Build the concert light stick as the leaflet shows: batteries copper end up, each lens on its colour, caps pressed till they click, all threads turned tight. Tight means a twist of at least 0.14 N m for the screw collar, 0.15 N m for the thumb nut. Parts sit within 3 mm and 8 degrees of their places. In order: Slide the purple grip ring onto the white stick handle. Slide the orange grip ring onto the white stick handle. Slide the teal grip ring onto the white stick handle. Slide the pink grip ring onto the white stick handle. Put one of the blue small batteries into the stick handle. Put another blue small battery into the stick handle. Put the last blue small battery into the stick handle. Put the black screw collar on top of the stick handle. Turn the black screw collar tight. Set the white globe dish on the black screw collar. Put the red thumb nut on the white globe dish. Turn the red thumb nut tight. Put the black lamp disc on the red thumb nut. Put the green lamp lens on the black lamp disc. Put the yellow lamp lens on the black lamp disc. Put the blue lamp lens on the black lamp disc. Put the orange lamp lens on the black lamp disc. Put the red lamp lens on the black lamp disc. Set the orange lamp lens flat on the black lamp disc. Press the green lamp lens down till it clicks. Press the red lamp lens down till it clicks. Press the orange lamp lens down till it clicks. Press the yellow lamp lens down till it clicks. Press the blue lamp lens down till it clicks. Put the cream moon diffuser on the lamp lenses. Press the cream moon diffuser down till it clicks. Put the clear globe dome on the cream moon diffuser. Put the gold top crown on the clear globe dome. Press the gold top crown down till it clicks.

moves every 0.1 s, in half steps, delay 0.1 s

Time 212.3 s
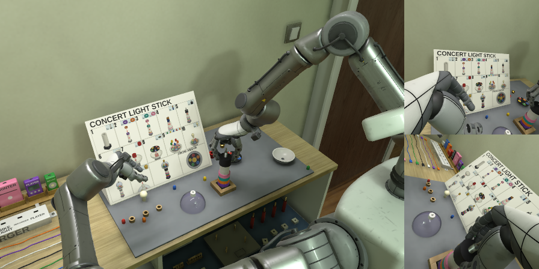C536 R526709502500600500405500530037t514523634i526576635m506576635r489544564e593587477 L461687454562571533547500412013t515470634i516429635m507453580r489457571e466666333

R503498499t500500499i500501500m500501500
R503498499500496500500t500499500i500501500m500502500
R504498500500486500500t499495501i500505500m500505500
R504498500500468500500i500506500m500505500r500499503
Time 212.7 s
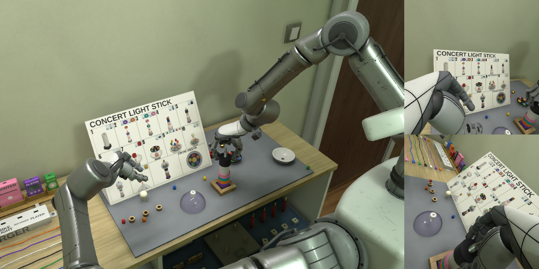C536 R526709502500600500404500528040t514522633i526578635m506578635r489544566e593587477 L461687454562571533547500412013t515470634i516429635m507453580r489457571e466666333

R504500501499466502500t500497500r500499504
R503498503499480502500r500500504
Rt500501500
hold
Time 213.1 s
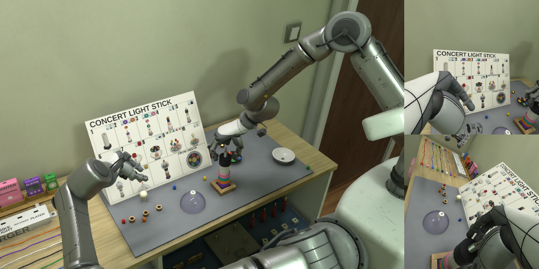C536 R526709502500600500400500508050t513517634i526583635m507583635r489543570e598589484 L461687454562571533547500412013t515470634i516429635m507453580r489457571e466666333

Rr500500501
hold
hold
hold
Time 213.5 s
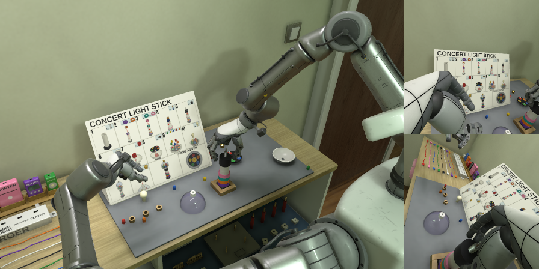C536 R526709502500600500400500508049t513518634i526584635m507583635r489544571e598589484 L461687454562571533547500412013t515470634i516429635m507453580r489457571e466666333

R503498499500498500500
R503498497500496500500
hold
R503500499500496500500
